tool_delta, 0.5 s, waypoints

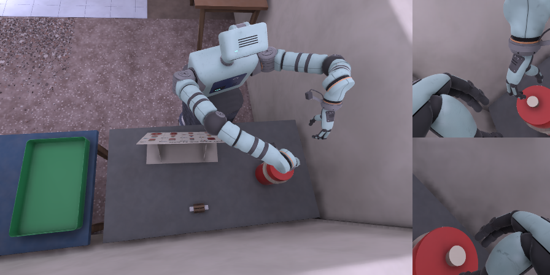R 455 870 179, 2 100 0, 99 -2 11, 46, tips 13 10 104, 20 68 105, 6 69 105. L 504 702 288, 0 100 0, -22 0 98, 39, tips 13 -13 104, 20 -65 106, 5 -65 105. Base. Camera 1172, 9 94 32, 100 -10 0

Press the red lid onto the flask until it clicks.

R506398475500500501501t500499500i500500500m500500500 L501500500500500500499t500501500i500499500m500500500 B500500500
